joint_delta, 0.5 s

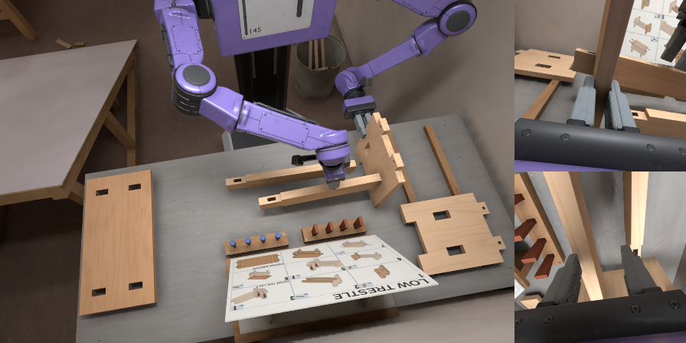R joints 93 4 70 73 -56 -75 -2, 514 78 164, 0 17 -99, -100 3 0, 52. L joints 61 62 44 125 153 -114 -14, 388 241 137, 100 -3 0, -3 -100 -1, 18. Torso joints 765. Base. Camera 819 -171 1031, -39 4 -92, 20 98 -4

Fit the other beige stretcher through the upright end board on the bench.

R493559432677369609608500 L501501500501500505506482 T501 B500500500
